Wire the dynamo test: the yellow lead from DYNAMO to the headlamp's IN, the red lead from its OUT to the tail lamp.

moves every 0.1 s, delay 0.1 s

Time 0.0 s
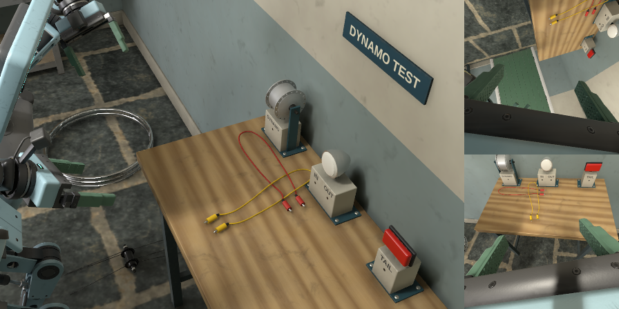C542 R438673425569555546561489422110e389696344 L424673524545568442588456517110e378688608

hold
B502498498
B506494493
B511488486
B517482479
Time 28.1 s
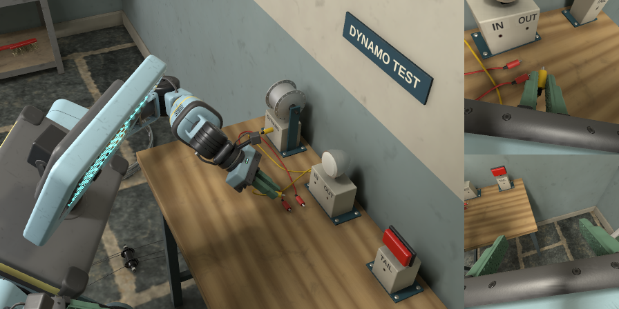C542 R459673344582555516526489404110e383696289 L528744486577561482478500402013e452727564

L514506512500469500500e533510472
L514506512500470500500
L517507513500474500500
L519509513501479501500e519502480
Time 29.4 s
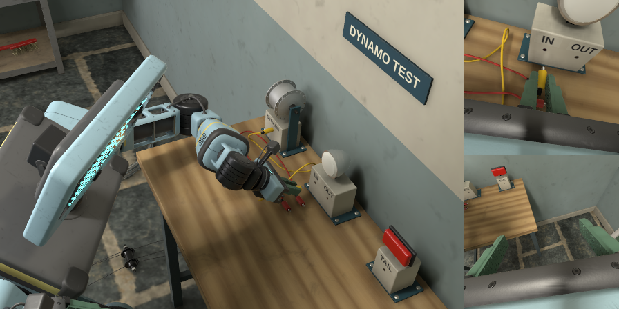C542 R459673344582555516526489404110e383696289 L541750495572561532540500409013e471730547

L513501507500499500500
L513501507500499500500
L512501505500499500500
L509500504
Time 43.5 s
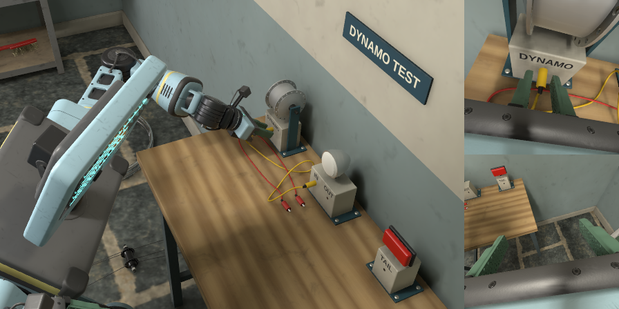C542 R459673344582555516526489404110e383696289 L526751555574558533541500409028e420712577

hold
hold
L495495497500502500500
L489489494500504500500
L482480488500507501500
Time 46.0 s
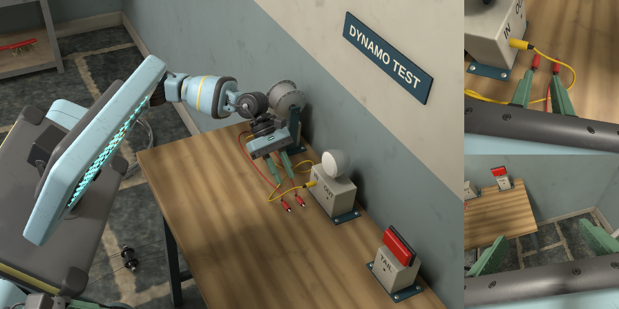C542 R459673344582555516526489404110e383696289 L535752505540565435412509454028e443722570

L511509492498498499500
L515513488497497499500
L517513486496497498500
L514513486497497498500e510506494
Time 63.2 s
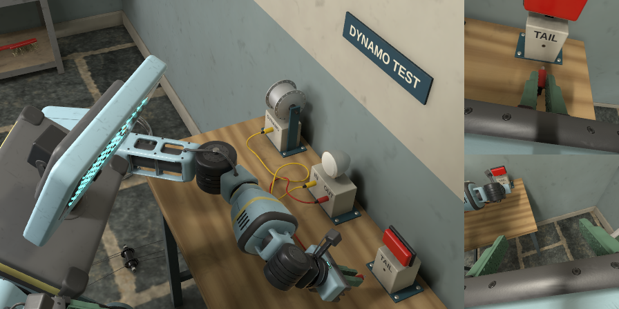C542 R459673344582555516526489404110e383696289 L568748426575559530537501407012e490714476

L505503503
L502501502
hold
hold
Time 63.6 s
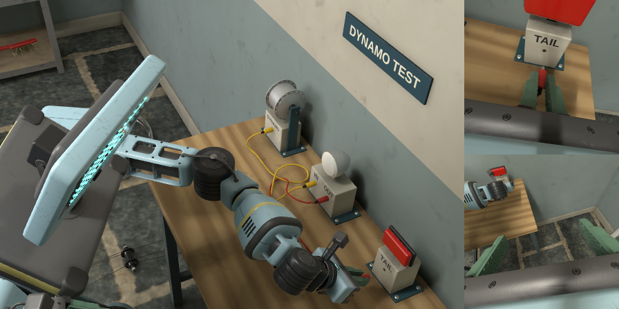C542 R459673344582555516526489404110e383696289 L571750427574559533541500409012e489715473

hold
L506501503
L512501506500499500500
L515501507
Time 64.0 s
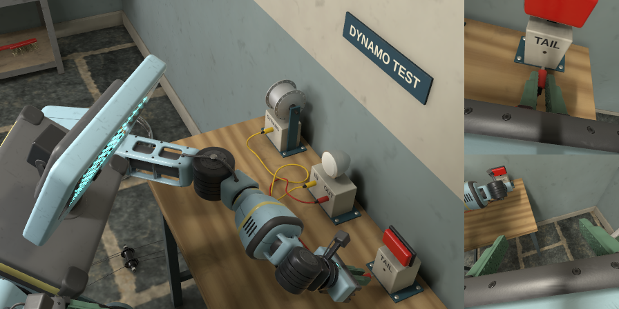C542 R459673344582555516526489404110e383696289 L573750428574559533541501409012e489715473

L514501506
L511501506
L509500505
L508500504
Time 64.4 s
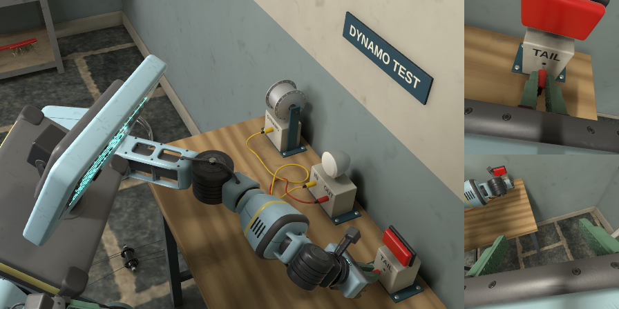C542 R459673344582555516526489404110e383696289 L578750431573559534541501409012e488716471

L508500504
L509501504
L511501506
L512502506
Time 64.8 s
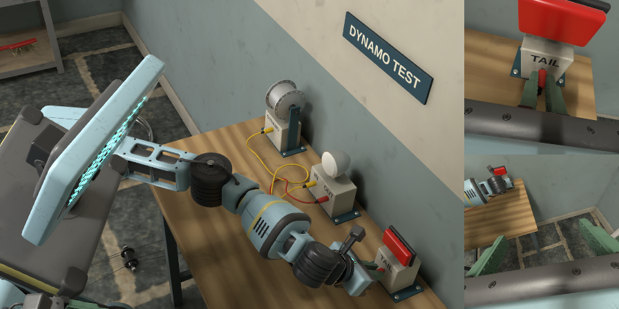C542 R459673344582555516526489404110e383696289 L580750431573559534542501409013e488716469

L513502507
L510502505
hold
hold
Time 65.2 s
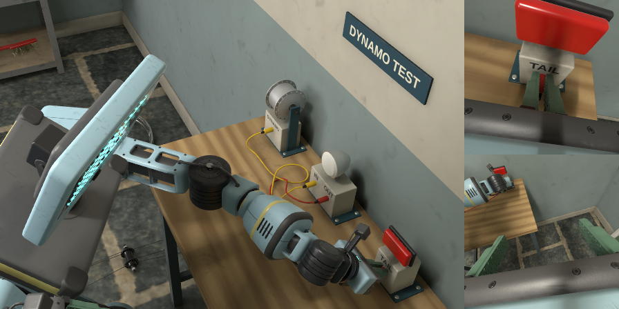C542 R459673344582555516526489404110e383696289 L583750433573559534542501409010e487716467

hold
L503502502
L502501501
L500501501
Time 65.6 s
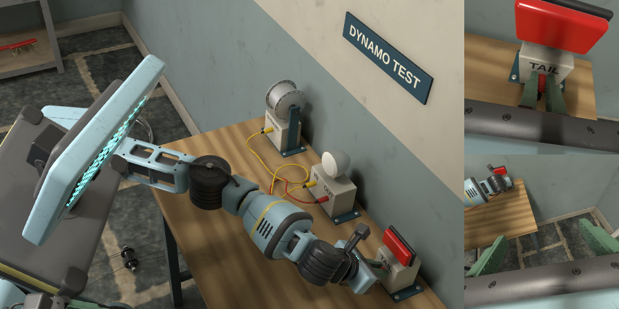C542 R459673344582555516526489404110e383696289 L583750432573559534541501409012e487716467

L499501500
hold
hold
L499501500500500500516
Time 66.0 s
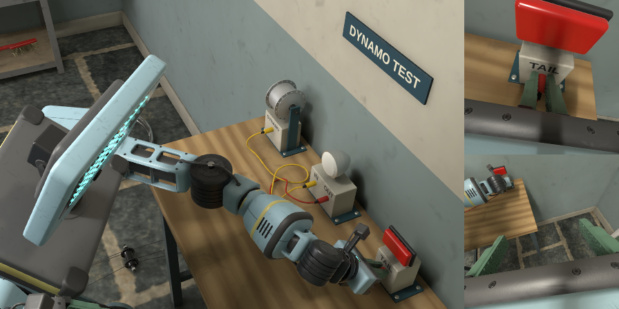C542 R459673344582555516526489404110e383696289 L583750432574559534541500409012e487716468

hold
hold
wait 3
L495494497
L488488494
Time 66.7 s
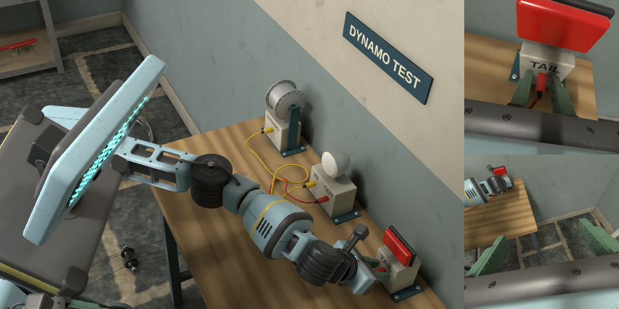C542 R459673344582555516526489404110e383696289 L583751433574559534541500409028e487716468

L480480491
L473474489500499501540
L468468486500499501540
L466466485500500500540
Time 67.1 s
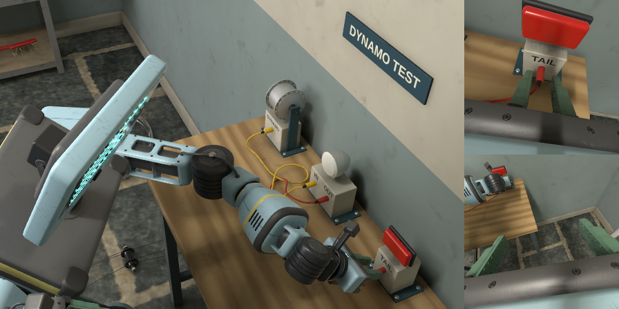C542 R459673344582555516526489404110e383696289 L575743429574559534541500409031e489712472

L467468485500500500540
L471472487500500500540e498479499
L480479490500500500536e497480498
L487486494e497484499
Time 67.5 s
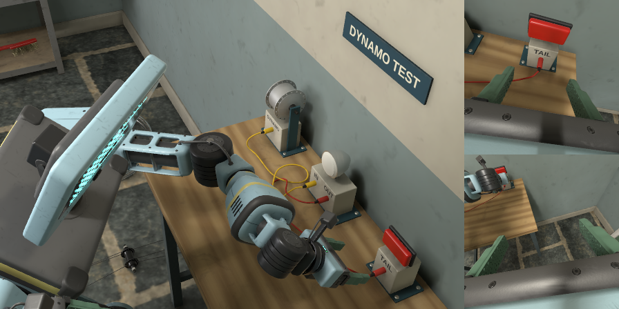C542 R459673344582555516526489404110e383696289 L561729423574559533541500409088e489703474

L494494498e499494499
hold
hold
hold
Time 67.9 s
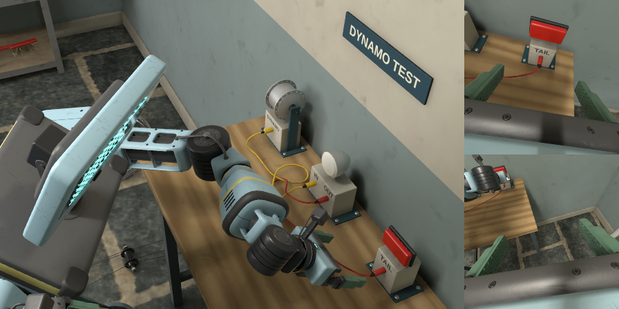C542 R459673344582555516526489404110e383696289 L557726421574559533541500409110e488700474

hold
hold
hold
hold
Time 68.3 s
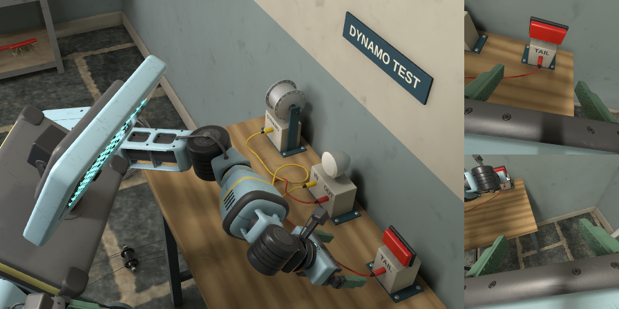C542 R459673344582555516526489404110e383696289 L558726421574559533541500409110e488700474

hold
hold
hold
hold
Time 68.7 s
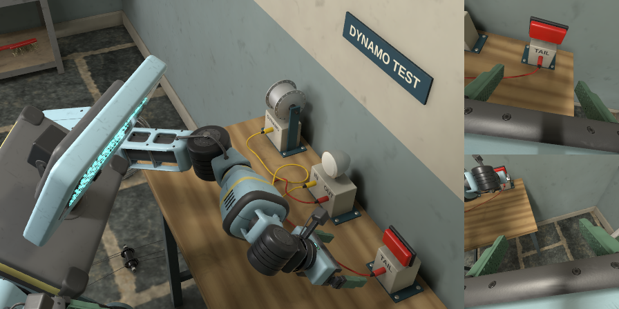C542 R459673344582555516526489404110e383696289 L558726421574559533541500409110e488700474

done
